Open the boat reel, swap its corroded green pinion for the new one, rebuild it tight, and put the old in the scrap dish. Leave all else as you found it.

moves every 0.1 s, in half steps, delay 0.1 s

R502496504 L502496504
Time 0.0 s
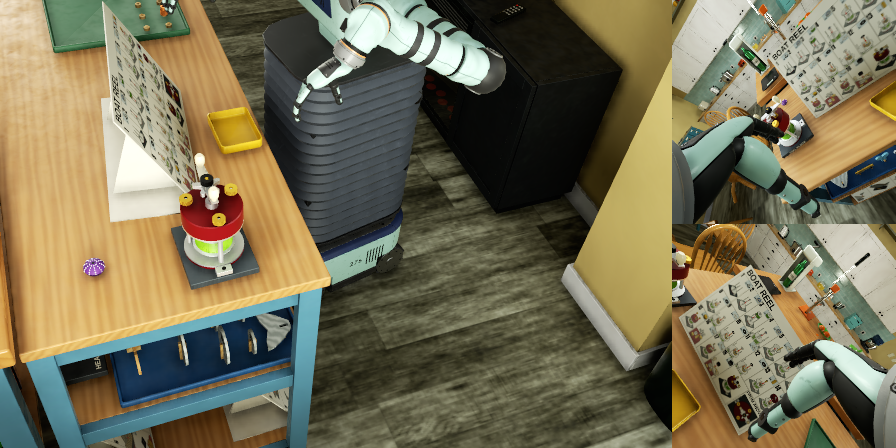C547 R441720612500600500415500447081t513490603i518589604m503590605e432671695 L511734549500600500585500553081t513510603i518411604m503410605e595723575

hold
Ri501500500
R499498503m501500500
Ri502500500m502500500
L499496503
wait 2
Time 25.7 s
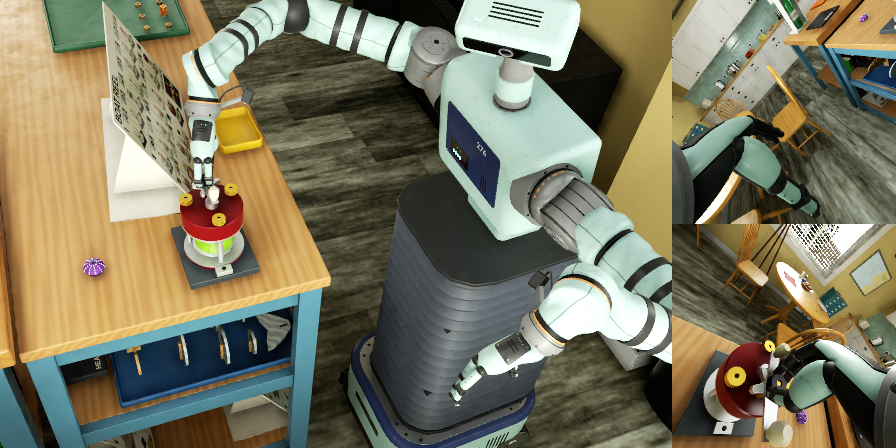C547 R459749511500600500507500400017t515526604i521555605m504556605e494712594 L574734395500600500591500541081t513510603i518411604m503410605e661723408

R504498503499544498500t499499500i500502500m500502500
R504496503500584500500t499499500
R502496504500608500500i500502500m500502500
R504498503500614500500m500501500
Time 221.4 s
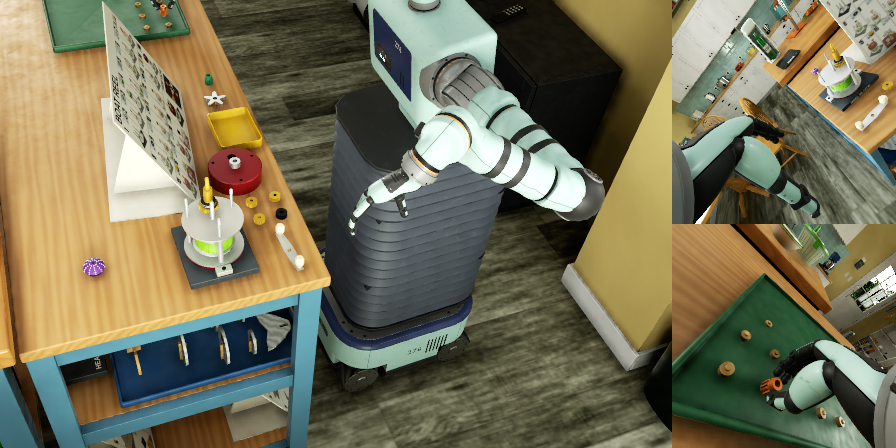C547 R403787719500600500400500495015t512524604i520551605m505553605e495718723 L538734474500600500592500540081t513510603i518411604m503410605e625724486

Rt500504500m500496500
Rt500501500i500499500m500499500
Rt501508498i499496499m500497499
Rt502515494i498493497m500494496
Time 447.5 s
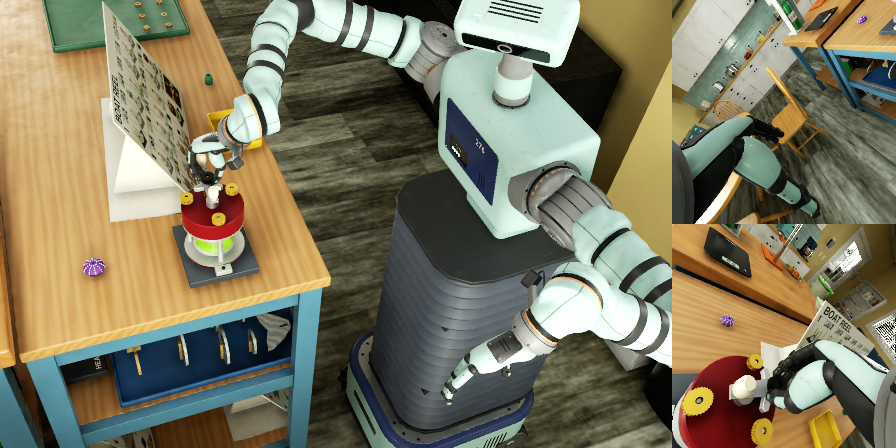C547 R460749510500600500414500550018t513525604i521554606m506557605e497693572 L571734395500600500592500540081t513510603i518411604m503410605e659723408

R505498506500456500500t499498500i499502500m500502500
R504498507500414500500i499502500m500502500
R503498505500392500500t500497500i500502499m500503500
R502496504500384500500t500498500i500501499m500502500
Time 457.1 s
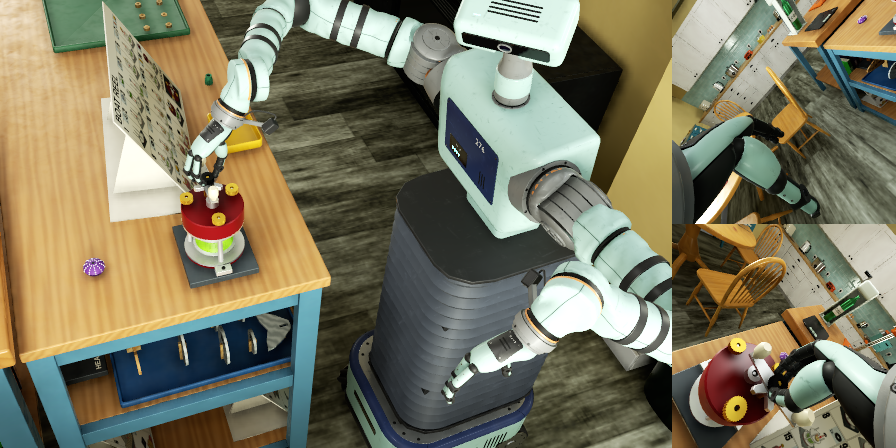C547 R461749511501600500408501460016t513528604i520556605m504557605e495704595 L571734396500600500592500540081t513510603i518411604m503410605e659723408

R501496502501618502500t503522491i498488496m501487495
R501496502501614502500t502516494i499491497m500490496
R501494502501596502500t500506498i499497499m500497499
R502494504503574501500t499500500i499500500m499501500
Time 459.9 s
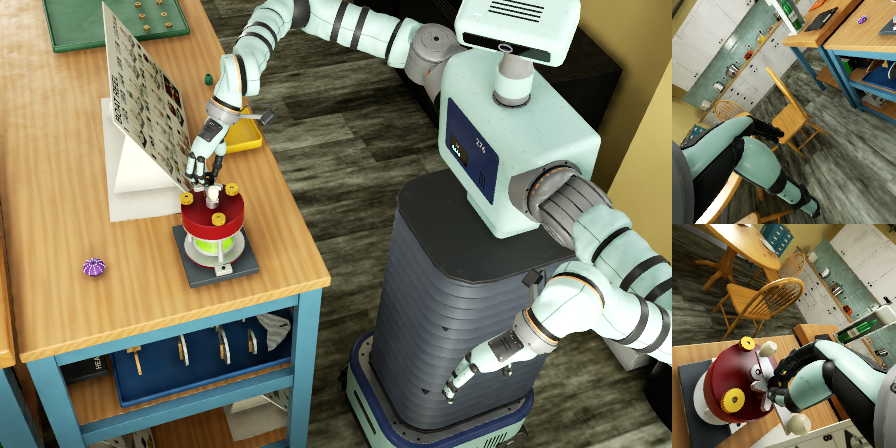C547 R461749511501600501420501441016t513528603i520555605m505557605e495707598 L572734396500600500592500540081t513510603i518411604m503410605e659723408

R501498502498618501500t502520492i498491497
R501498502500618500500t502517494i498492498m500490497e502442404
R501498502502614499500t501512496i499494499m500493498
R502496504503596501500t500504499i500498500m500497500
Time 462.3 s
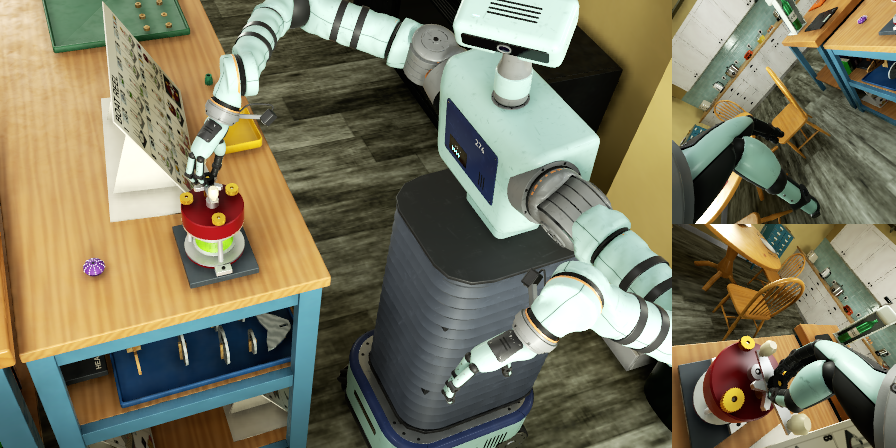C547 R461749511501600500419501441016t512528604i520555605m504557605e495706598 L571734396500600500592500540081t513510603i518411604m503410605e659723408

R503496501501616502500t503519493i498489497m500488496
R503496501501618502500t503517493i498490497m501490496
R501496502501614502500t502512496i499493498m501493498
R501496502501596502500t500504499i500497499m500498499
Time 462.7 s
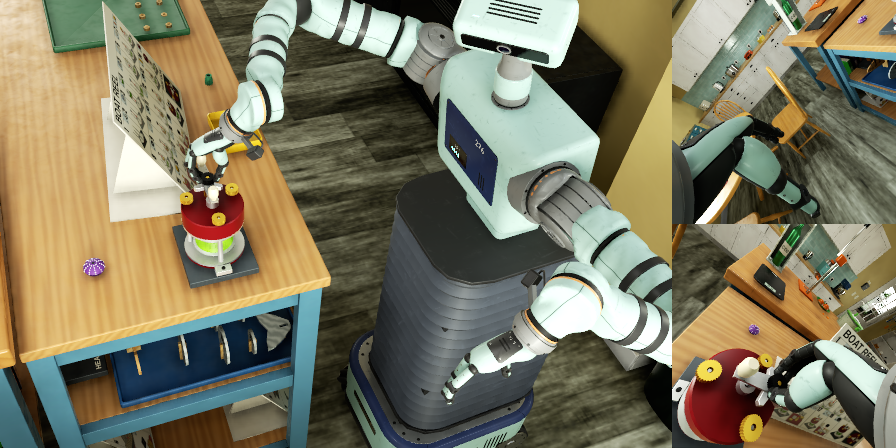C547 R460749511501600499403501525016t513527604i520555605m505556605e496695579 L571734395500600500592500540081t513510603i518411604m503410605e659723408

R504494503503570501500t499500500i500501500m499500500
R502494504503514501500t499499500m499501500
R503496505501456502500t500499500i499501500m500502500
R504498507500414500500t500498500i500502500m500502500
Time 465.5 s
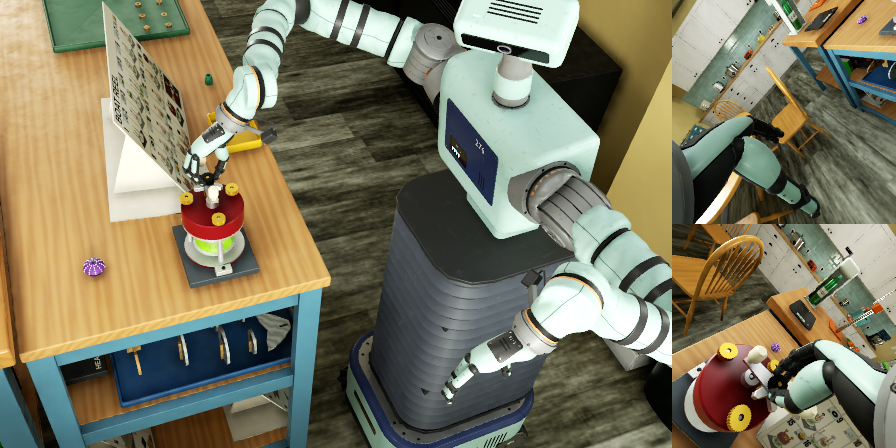C547 R461749511501600499402500481017t512526604i520554605m505557605e495700590 L571734396500600500592500540081t513510603i518411604m503410605e659723408

R502498504503614501500t501509498i499495499m500495499
R502496504503598501500t500504499i500498499m499498499
R502496504502570499500t499500500i500499500m499500500
R503496505502512499500t499499500i500501500m500501500
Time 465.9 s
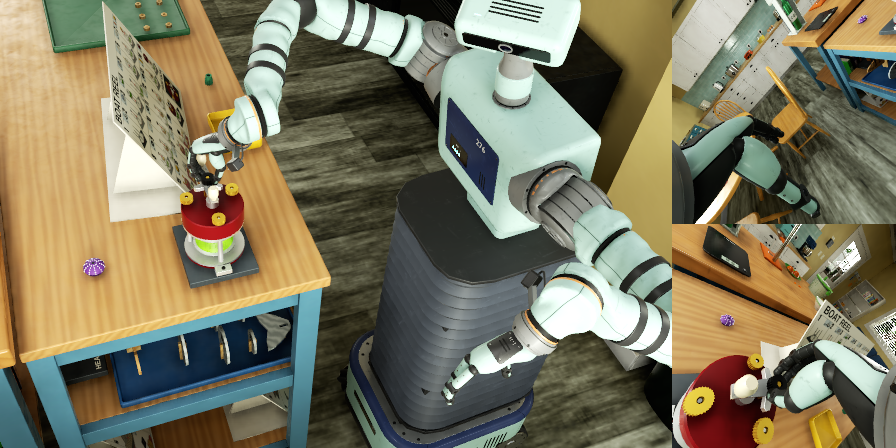C547 R460749510500600500414500551019t513525604i521555605m504557605e498691571 L571734395500600500592500540081t513510603i518411604m503410605e659723408

R505498504500454500500t500499500i500502500m500502500
R504498507500414500500t500498500i500502500m500503500
R503498505500392500500i500502500
R502498504499386498500m500501500
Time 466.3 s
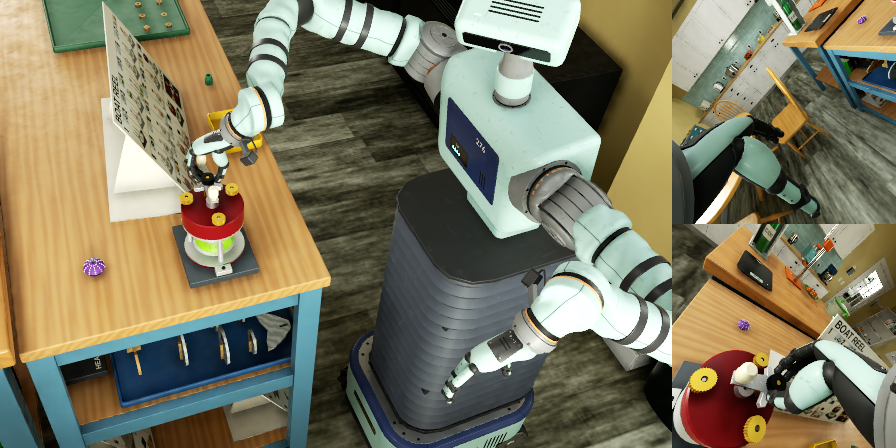C547 R461749511500600500400500497023t513524604i521558605m504560605e495698586 L571734396500600500592500540081t513510603i518411604m503410605e659723408

R499498503499384498500i499500500m500498500
R499498503498382501500
R500496504497382499500t500498500
R498496505499382498500t500497500m501500500
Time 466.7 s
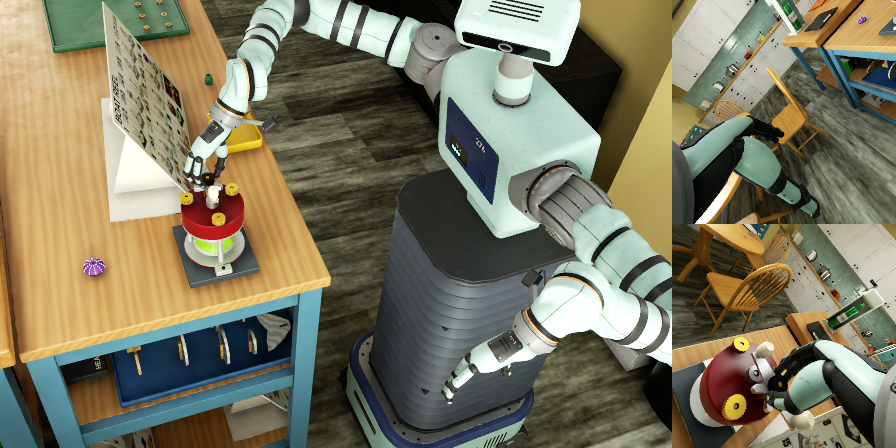C547 R461749511500600501431501427023t513523604i520559605m504559605e495707599 L571734396500600500592500540081t513510603i518411604m503410605e659723408

R496496502497386499500t500501500i500498500
R500496500496404500500i500499500m501499500
R503498501497432499500t501512498i499495499m500494499
R501498502500488500500t502520493i499491497m500490496
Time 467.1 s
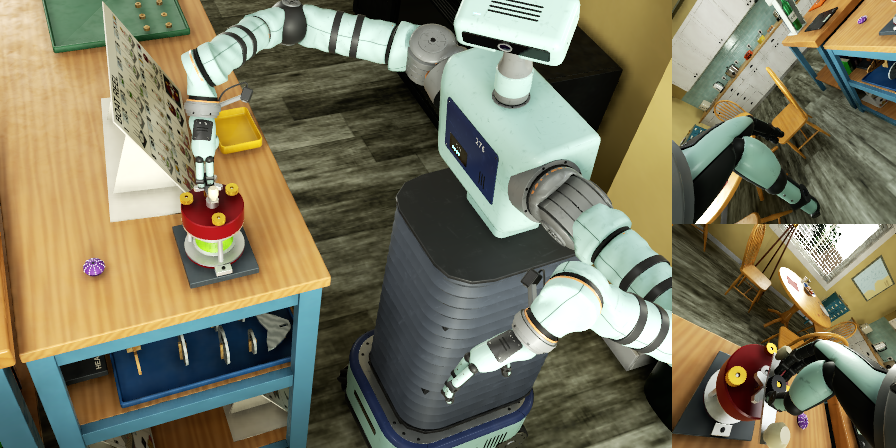C547 R460749511501600500507500400021t513523604i520557605m505557605e494717595 L571734396500600500592500540081t513510603i518411604m503410605e659723408

R501498502500546500500t503526490i499488496m499488495
R504498503501586502500
R503496501501608502500t502525490i498489497m499489496
R503496501500616500500m500488496
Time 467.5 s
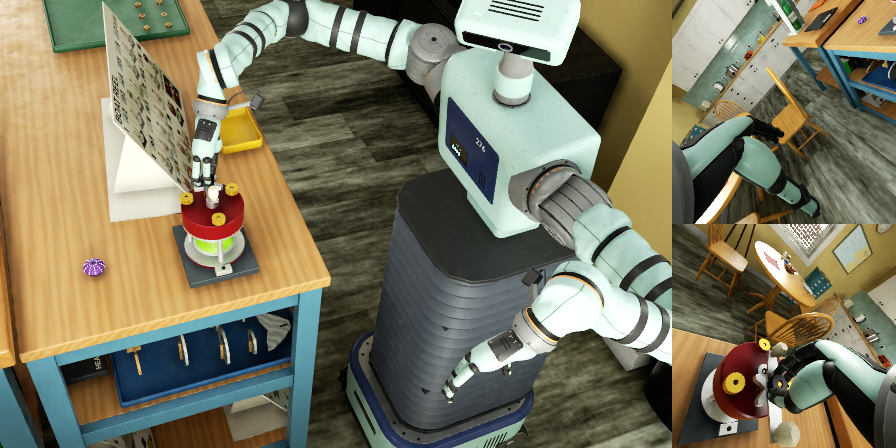C547 R461749511500600501453501412016t513527604i520554604m504556604e495711601 L572734396500600500592500540081t513510603i518411604m503410605e659723408

R503498501498616501500i498488497
R500498500498616501500t503522491m500487495
R501498502500618500500t503520493i499490497m500488496e497448420
R501498502500618500500t503516494i499492498m500491497
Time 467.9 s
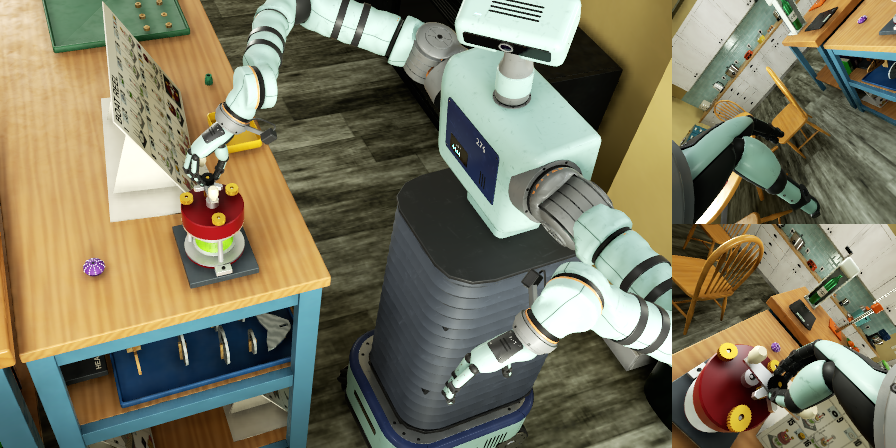C547 R461749511501600500402501482016t512527604i520554605m505556605e495700590 L572734396500600500592500540081t513510603i518411604m503410605e659723408

R501498502501614502500t501511497i499495499m500494498
R502496504503596501500t500504499i499498500m500498500
R502496504502568499500t499500500i500501500m500501500
R503498505500512500500t500500499
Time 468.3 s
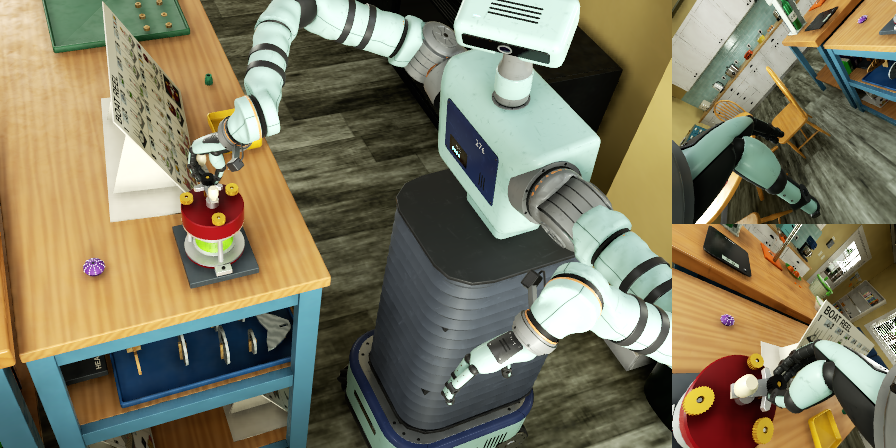C547 R460749510500600500414500551019t512525604i520555605m505557605e498691571 L571734395500600500592500540081t513510603i518411604m503410605e659723408

R505498506500456500500t500499499i500502499m500502499
R504498507500416500500t500498500i500502500m500502500
R503498505499392498500t500498500i499502500m499503500
R502498504499384498500m499501500
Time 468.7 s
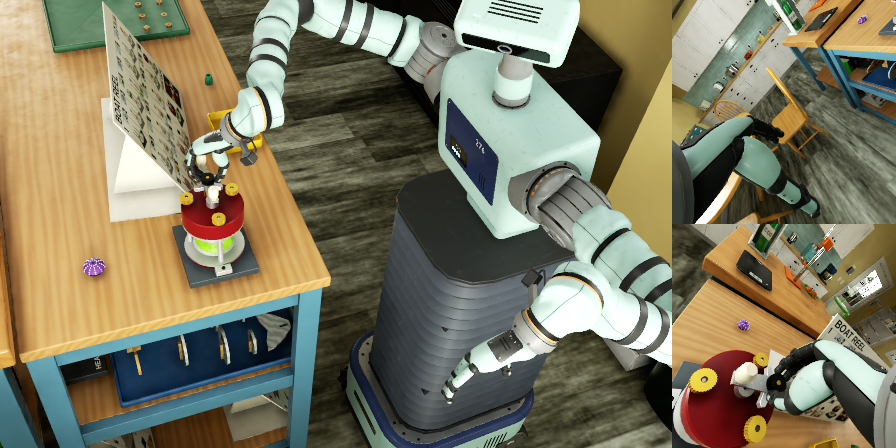C547 R461749511501600500400501497023t512523604i520559605m505560605e495698586 L571734396500600500592500540081t513510603i518411604m503410605e659723408

R501498502498382501500
R499496503498382501500m500498500
R499496503499384498500t500499500
R497496504497384499500t500498500i500499500
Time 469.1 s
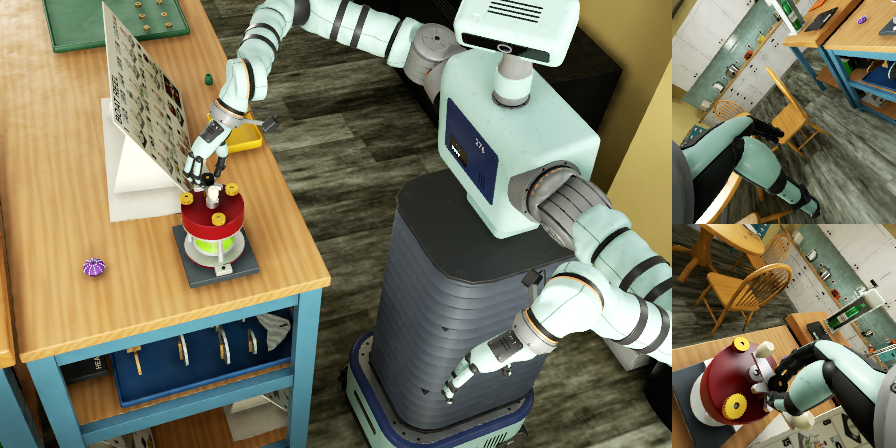C547 R461749511501600502440502420024t512523604i520559605m505559605e496709600 L572734396500600500592500540081t513510603i518411604m503410605e659723408

R497496504497386499500t500500501i500497500m501498500
R498498501497402499500i500499500m501500500
R502498499497430499500t501509498i500495499m500496499
R503498501498488501500t502520493i499490497m500490496
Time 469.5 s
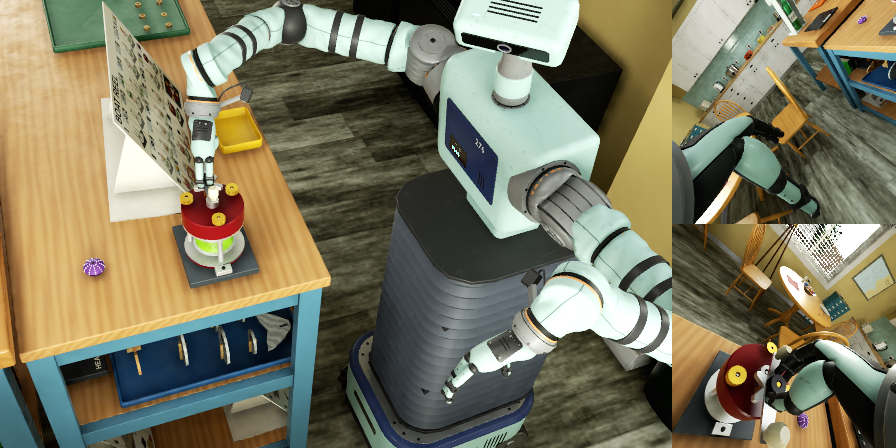C547 R460749511500600500507500400022t512523604i520557605m505558605e494717595 L571734396500600500592500540081t513510603i518411604m503410605e659723408

R504496503500546500500t503527489i499486496m499486495
R505496504500586500500t503525490
R504496503500608500500
R504496500500616500500m500487495
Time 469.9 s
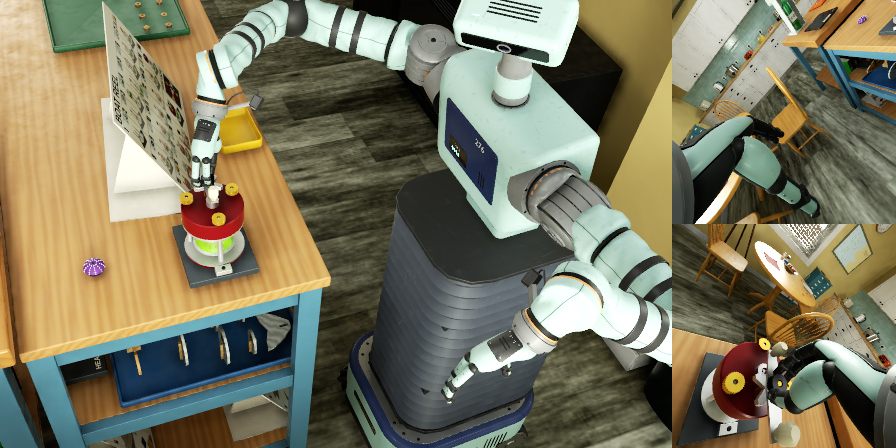C547 R460749511501600501453501412016t512527603i521554605m504556604e495711601 L571734396500600500592500540081t513510603i518411604m503410605e659723408

R504496500498616501500t504522491e501442468
R504496498499618503500t504519493i497490497m501489496
R504496498501618502500t504516495i498492498m500491497
R503496501501618502500t503513496i498493498m500492498
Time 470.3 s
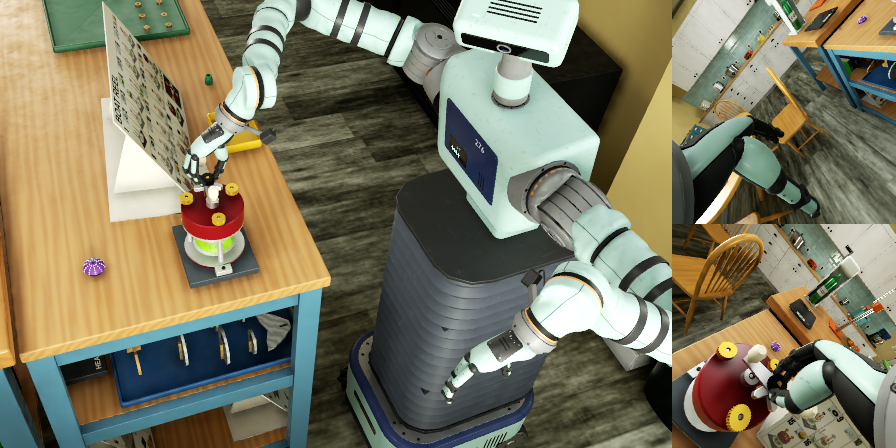C547 R460749511501600500402501482016t512527603i520555605m505556605e495699590 L571734396500600500592500540081t513510603i518411604m503410605e659723408

R503496501501614502500t502509497i499495498m500494498
R503496501501596502500t500503499i499498499m500498499
R503496501501574502500t499500500i499500500m500501500
R502494504501542502500t499499500i500501500m500501500
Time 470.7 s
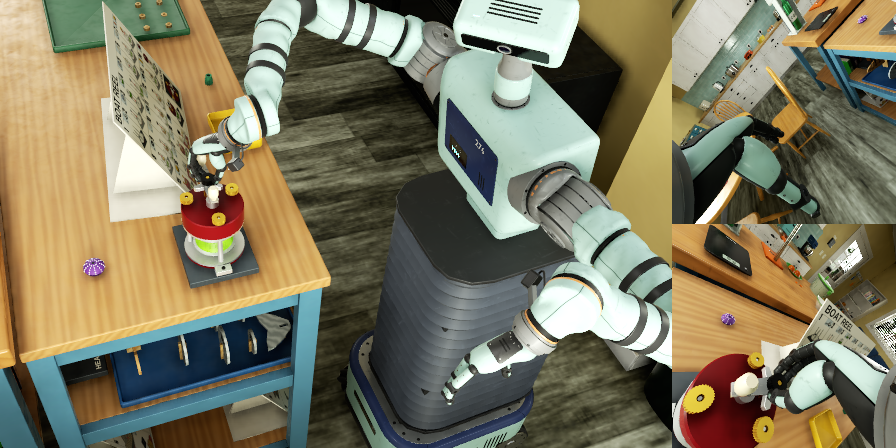C547 R460750510500600499414501552018t512526604i521556605m505557605e498690570 L571734395500600500592500540081t513510603i518411604m503410605e659723408

Rt500498500i500501500m500501500
Rt500498500i500502500m500502500
Rt500498500
R502498504500496500500
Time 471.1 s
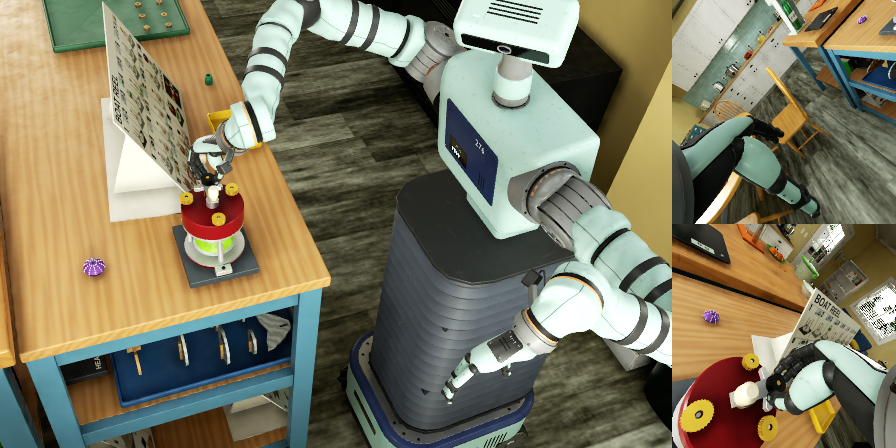C547 R460749511500600500418500557022t512524604i521558605m505559605e499689569 L571734396500600500592500540081t513510603i518411604m503410605e659723408

R501498502500472500500m500499500
R501498502500442500500
R501498506500414500500t500499500
R501498506499394498500t500498500i500499500
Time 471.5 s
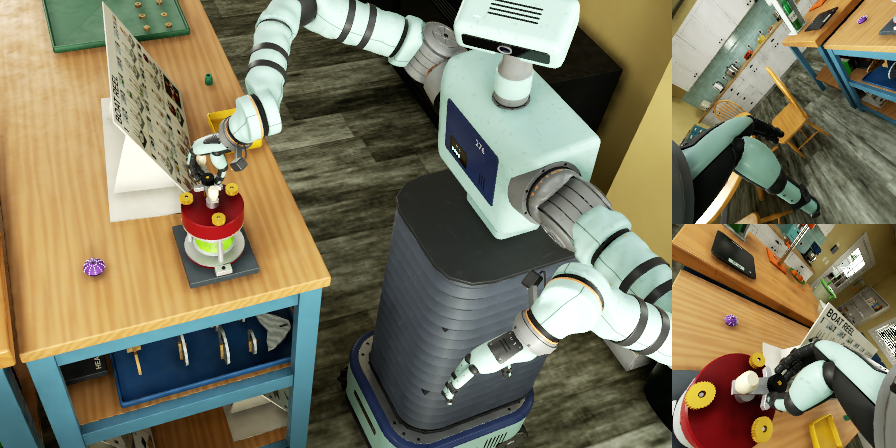C547 R461749510500600500402500519024t511523604i521559605m505559605e496694580 L571734395500600501592500540081t513510603i518411604m503410605e659723408

R501498506499386498500
R500498504498382501500
R501496502497382499500
R499496503497384499500
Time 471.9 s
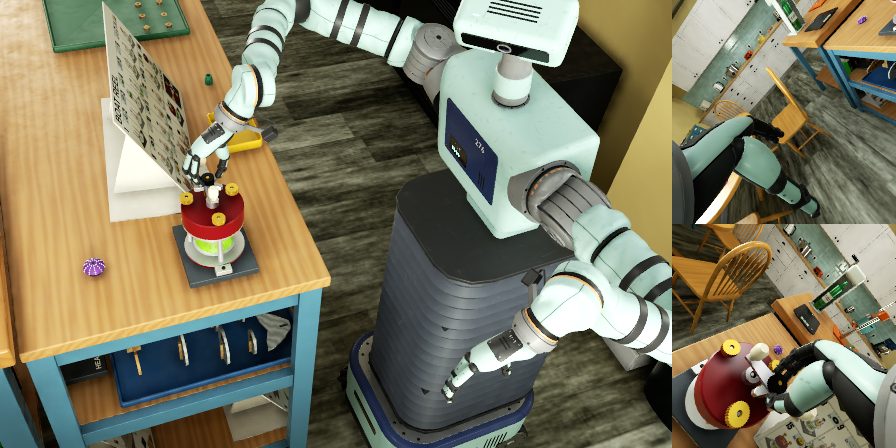C547 R461749511501600501424501435025t511521604i521558605m505559605e496706598 L571734396500600500592500540081t513510603i518411604m503410605e659723408

R497498504497384499500
R499498503497388499500t501501501i499497500m501500500
R501496502497404499500t502501500i499499500m501499500
R501498502498430501500t502510498i499495499m500494498
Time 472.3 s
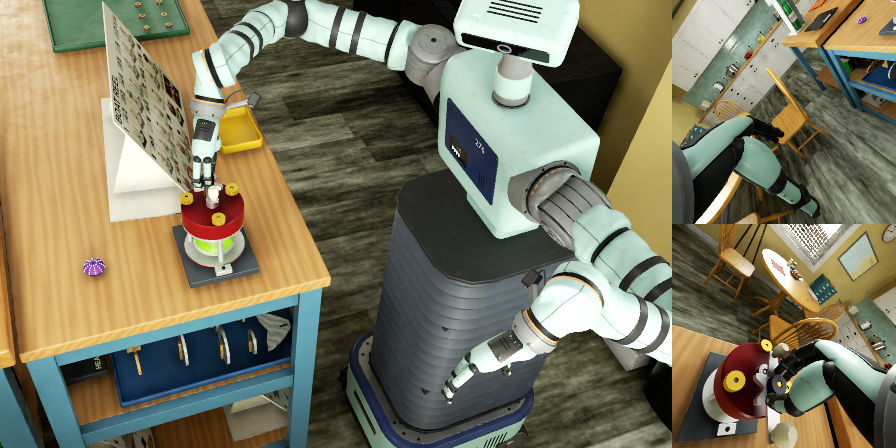C547 R460749511501600500496500400024t512522604i520557605m505559605e494716597 L571734396500600500592500540081t513510603i518411604m503410605e659723408

R501498502498488501500t503520493i499490497m500489496
R503498501500546500500t503526490i498486496m499487495
R504496503503584501500
R505496502501606502500
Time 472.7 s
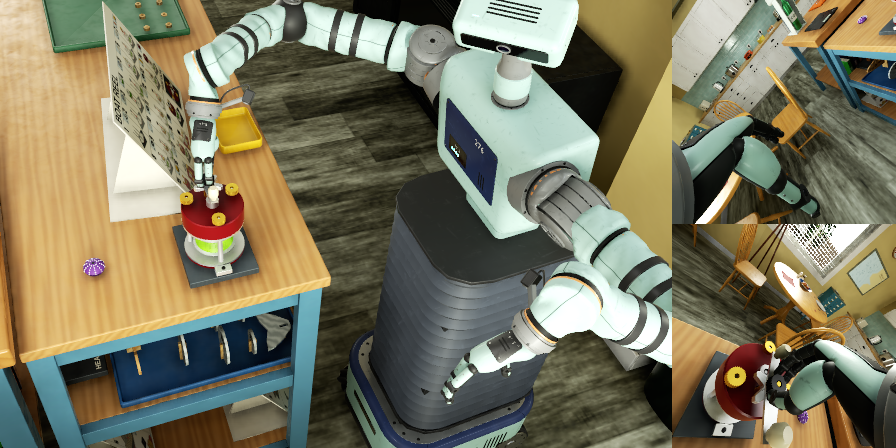C547 R460749511500600501473501404016t512526603i520555605m504555604e495713600 L571734396500600500592500540081t513510603i518411604m503410605e659723408

R505498502500616500500i498486496m500489496
R504498500498618501500
R504498500498616501500t504520492i499487496m501489496
R503498501500618500500t504517494i499489497m501491497e498446418
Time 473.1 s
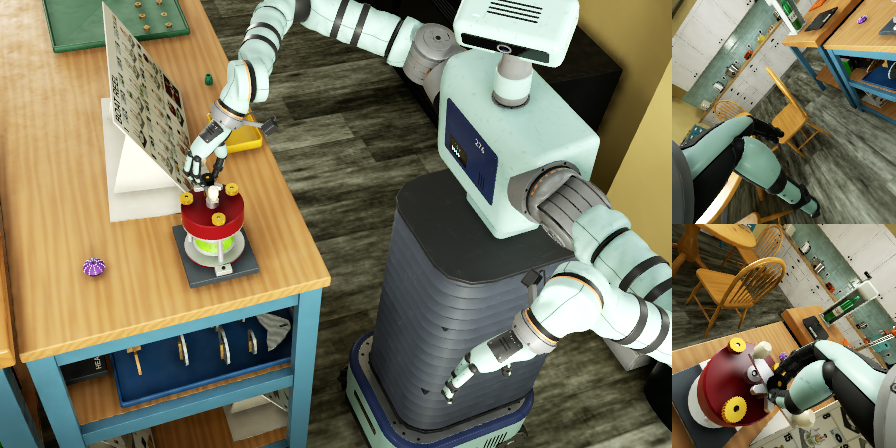C547 R460749511501600500413501450016t511527603i520555605m504555605e496704598 L571734396500600500592500540081t513510603i518411604m503410605e659723408

R502498499501618502500t503514495i499491497m500493497
R504496498501614502500t502509497i499494498m500495498
R503496501501598502500t500503499i499498499m500498499
R501496502503570501500t500499500i499500500m499500500
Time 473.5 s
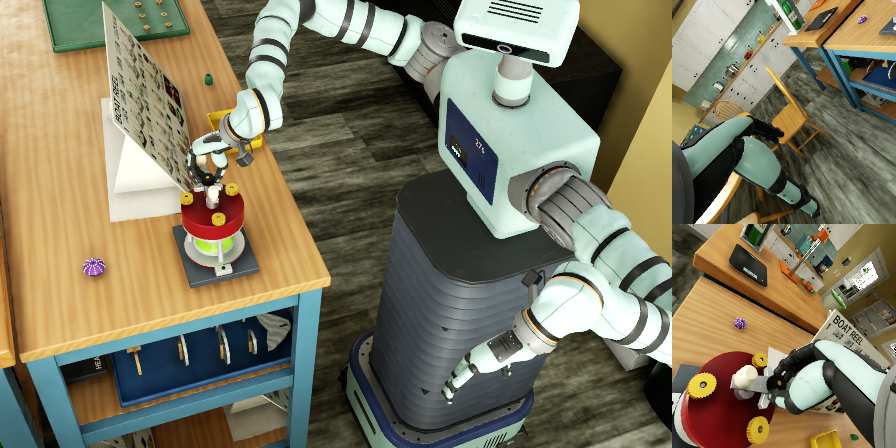C547 R460749511500600499409501541018t512526603i521556605m505556605e497691574 L571734395500600500592500540081t513510603i518411604m503410605e659723408

R502496504503512501500t500499500i500501500m500501500
R505496504500454500500t500499500i500502500m500502500
R503498505500416500500t500498500i500502500m500502500
R501498506500394500500i500501500m500502500
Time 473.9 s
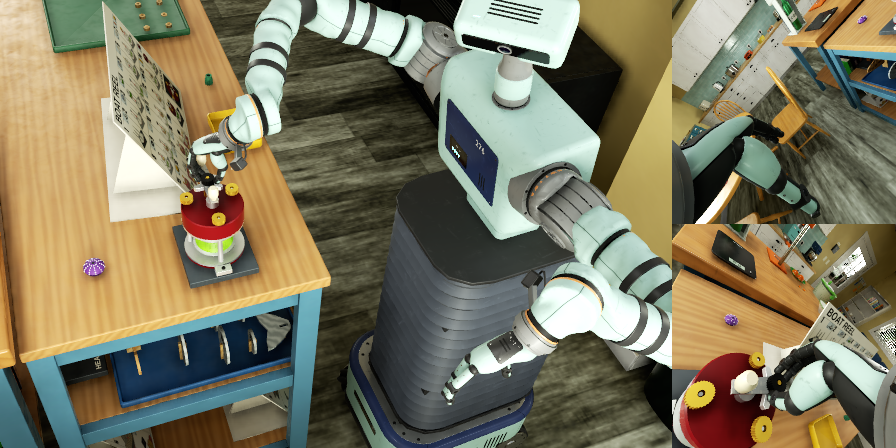C547 R461749511500600500402500519022t511524603i520559605m505559605e496694580 L571734396500600500592500540081t513510603i518411604m503410605e659723408

R502498504497386499500t500498500i500501500
R501498502497382499500t500498500
R499496503500382500500m500499500
R498496505500384500500
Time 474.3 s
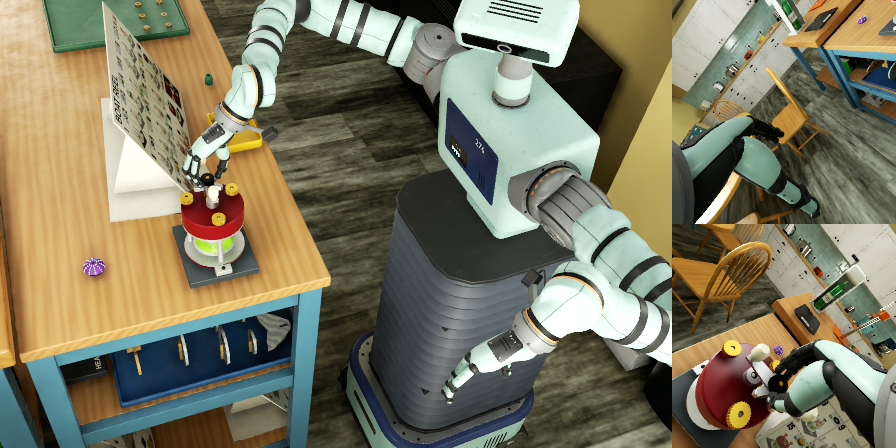C547 R461749511500600501424501435025t511522603i520560605m505560605e496705598 L571734396500600500592500540081t513510603i518411604m503410605e659723408

R498498505497384499500t501498501
R499498503496386497500t501500501i500496500m500498500
R500498500497404499500t501503501i500494500m500496500
R500498500498430501500t501500500i500499500m501500500
